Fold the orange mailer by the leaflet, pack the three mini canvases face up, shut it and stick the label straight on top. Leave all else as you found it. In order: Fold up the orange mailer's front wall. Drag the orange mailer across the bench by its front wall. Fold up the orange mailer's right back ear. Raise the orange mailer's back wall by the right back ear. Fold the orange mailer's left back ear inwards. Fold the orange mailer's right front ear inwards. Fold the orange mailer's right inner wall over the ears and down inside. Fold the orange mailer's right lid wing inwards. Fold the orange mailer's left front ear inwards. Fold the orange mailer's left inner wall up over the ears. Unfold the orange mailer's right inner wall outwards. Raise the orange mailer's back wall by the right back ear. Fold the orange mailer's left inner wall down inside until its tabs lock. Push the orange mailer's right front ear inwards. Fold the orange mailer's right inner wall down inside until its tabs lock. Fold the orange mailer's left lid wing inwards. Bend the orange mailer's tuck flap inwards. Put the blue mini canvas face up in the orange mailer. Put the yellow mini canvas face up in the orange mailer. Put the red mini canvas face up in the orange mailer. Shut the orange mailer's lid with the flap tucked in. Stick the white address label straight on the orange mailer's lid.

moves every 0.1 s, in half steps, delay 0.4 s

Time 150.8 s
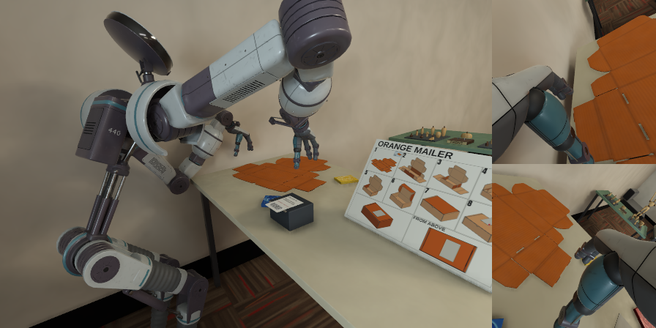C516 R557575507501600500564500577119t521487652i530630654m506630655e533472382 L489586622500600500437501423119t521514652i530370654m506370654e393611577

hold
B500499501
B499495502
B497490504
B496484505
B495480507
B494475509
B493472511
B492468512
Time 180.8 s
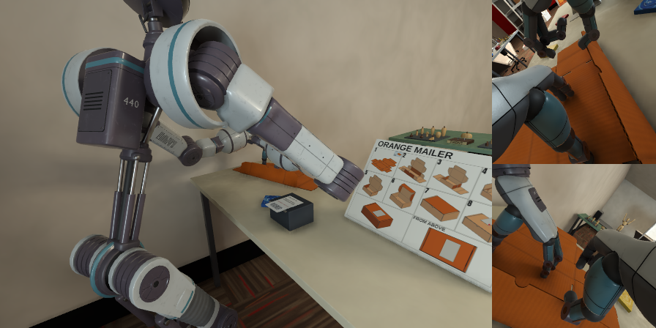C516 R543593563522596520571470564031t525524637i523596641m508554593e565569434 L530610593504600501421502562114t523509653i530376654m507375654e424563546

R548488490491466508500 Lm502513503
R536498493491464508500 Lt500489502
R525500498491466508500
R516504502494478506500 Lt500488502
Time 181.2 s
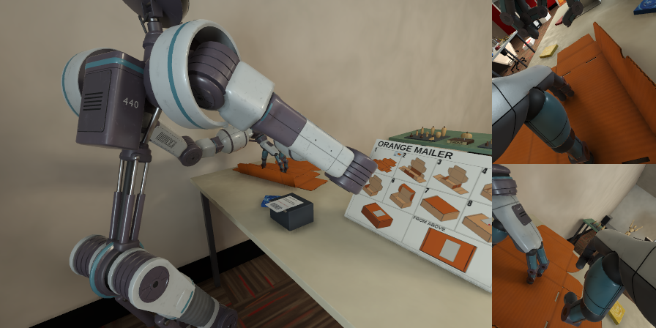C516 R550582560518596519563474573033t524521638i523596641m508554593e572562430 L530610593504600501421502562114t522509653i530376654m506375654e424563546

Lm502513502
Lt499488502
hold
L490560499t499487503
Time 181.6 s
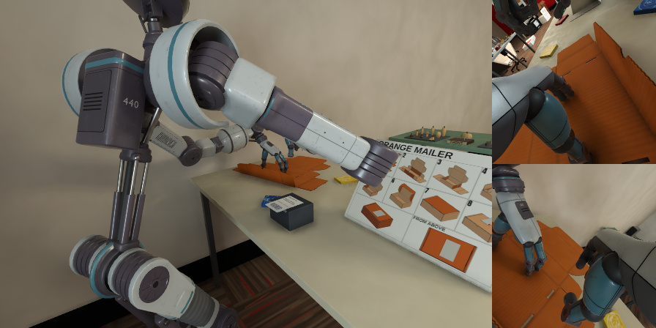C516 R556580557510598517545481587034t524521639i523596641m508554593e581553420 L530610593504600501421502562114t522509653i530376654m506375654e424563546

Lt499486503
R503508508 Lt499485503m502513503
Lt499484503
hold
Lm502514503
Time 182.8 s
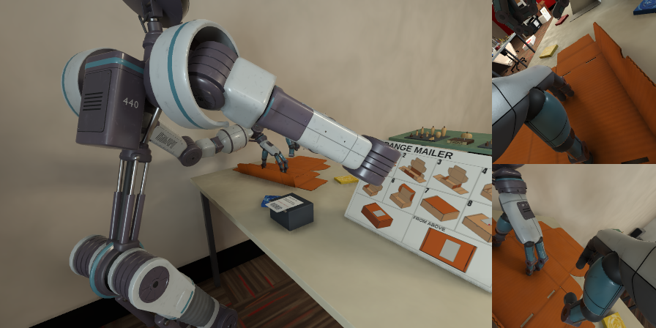C516 R556580557508598517544481588034t524521639i523596641m508554593e582551419 L530610593504600501421502562113t521509653i530376654m506375654e423563546

R531492482498450501500 L486422485499452496500t500500498i500511500m499498497
R527498482497452502500 L477434477498446494500t500497498i500510500m499503498
R525500486497452502500 L473448465498444494500t500494499i500510500m500508500
R517502489497452502500 L465468454498444494500t500492500i500510500m500510500
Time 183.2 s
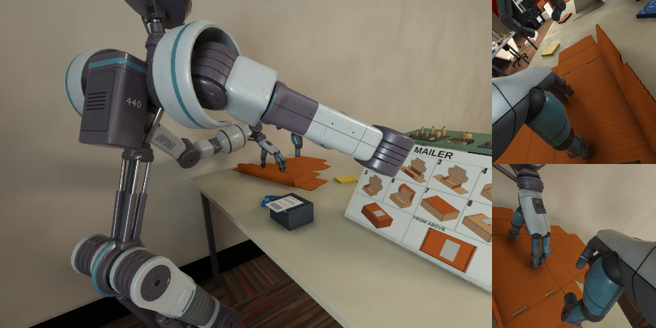C516 R560580557504599515516484597034t524521639i523596641m508554593e588542413 L528607592502600499417502556100t521498655i530374654m507383657e419566545

R510502489497454502500 L458482444498444494500t500490500i500511500m500511500
R505504492498470504500 L454496437498442494500t500489500i500511500m500511500
R502502496499488503500 L453502433498444494500t500491500i500511500m500511500
L454516434498444494500t500491500i500511500m500511500e453566406
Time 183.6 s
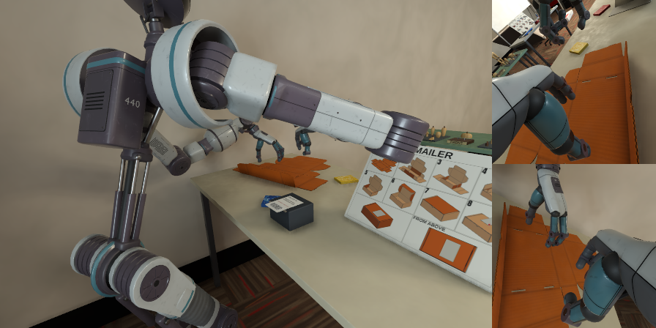C516 R565578554499599514481486597034t524521639i523596641m508554593e592533409 L524592588506600501403505522090t521496653i530387655m506384654e407573541

L459528441498444494500t500491500i500511500m500511500
L474550460498444494500t500491500i500506500m500511500
R500506500 L489566479501446494500t500491500i500505500m500505500
L498572494501454497500t500497500i500504500m500505500
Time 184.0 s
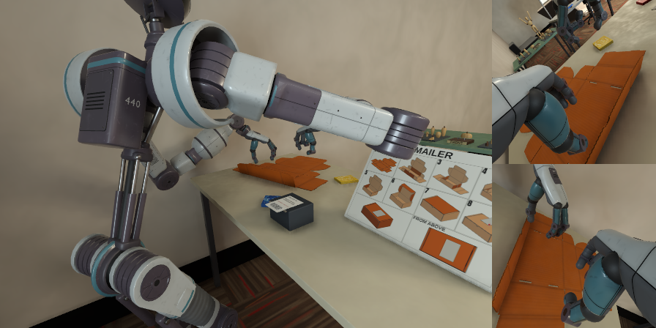C516 R566578552495599513461486591034t524521639i523596641m508554593e592532410 L516589576510599503402510482064t521484653i530401655m506398655e393586527

L503562501501466497500t500497500m500504500e500520450
L505548504502482499500t500495499i500504499m500503499e488504489
L502538503t501483496i500510497m500506498e479496509
L501522502t500499500i500501500m500501500e487496509
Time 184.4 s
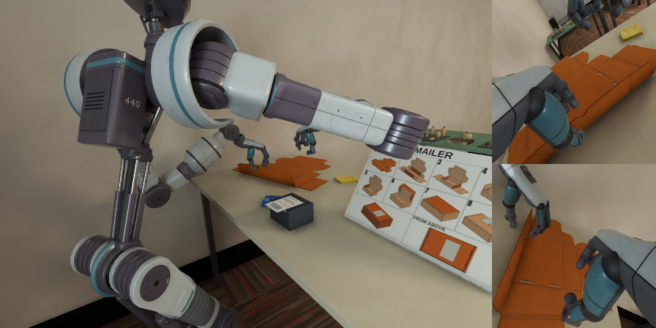C516 R566578552495599513461486591034t524521639i523596641m508554593e592532410 L510597568513599506417515445042t521474654i530411655m506411655e389598507

Li500497501
Lm500498501
hold
hold
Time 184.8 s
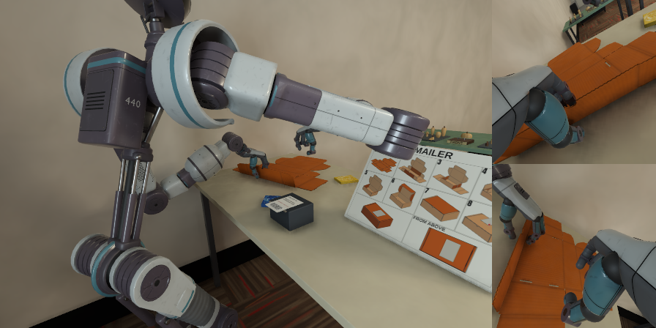C516 R566578552495599513461486591034t524521639i523596641m508554593e592532410 L511607568513599509427516433030t521466652i530418653m506415654e387600502

hold
R499500498
R497498495 L500504500
R497496495
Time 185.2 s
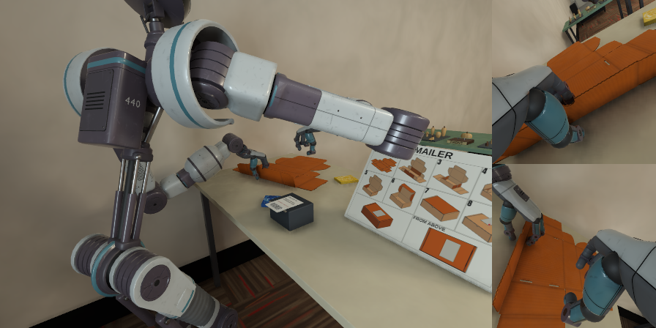C516 R566578552495599513461486591034t524521639i523596641m508554593e592532410 L511607568513599509427516433034t521469653i530415654m506415654e387600502

R498498497
R499500498
hold
hold
L503488498503498501500
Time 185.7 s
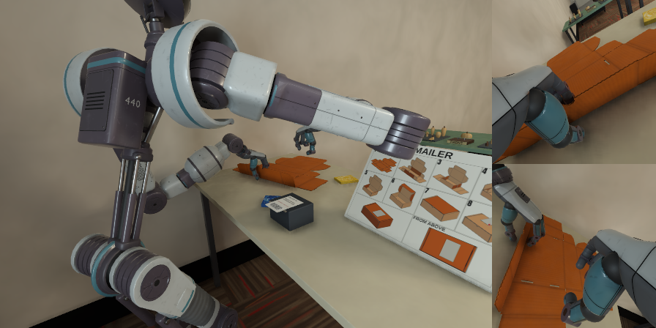C516 R566577551495599513461486591034t524521639i523596641m508554593e592531410 L511608569513599509427516433034t521469653i530415654m506415654e387600502

L508474497506496501500t500497500i500501500m500501500
L506478498504496502500t500494500i500504500m500505500
L503492501
Lt500495500i500504500m500505500
Lt500496500i500504500m500505500
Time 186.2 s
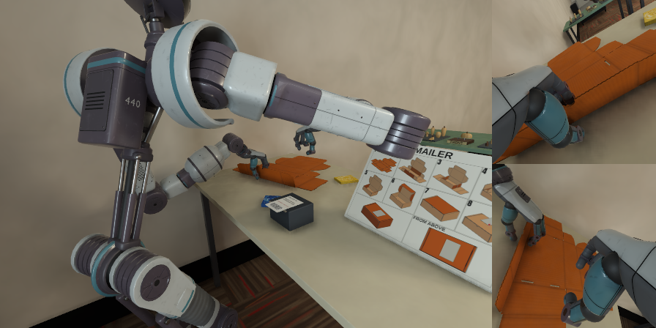C516 R566577551495599513461486591034t524521639i523596641m508554593e593531410 L511606568513599510428517433034t521469653i530415654m506415654e387600502

Lt500496500i500504500m500505500
Lt500496500i500505500m500505500
Lt500495500i500505500m500505500
Lt500495500i500505500m500505500
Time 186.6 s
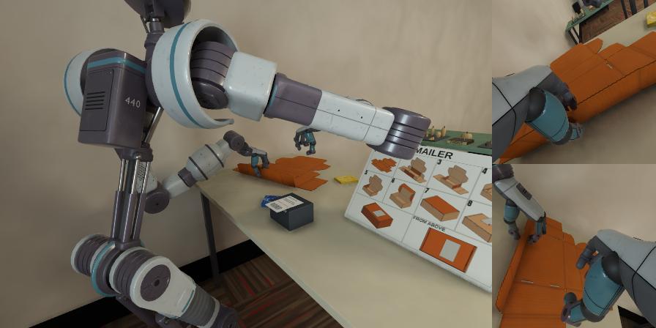C516 R566578551495599513461486591034t524521639i523596641m508554593e593531410 L512604569512599511428517432023t521463653i530419654m506420654e389600502

Lt500495500i500505500m500505500
Lt500495500i500505500m500505500
Lt500495500i500505500m500505500
Lt500495500i500505500m500505500
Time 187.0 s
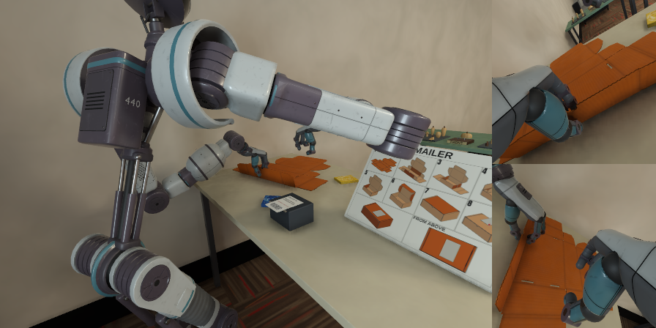C516 R566577551495599513461486591034t524521639i523596641m508554593e593531410 L512604568512599511428517432012t522458653i530425655m506427654e389600502

Lt500500499i500505500m500500499
Lt501488496i500507498m500504498
Lt502476491i499513494m500508496
Lt504467485i499518490m501511494
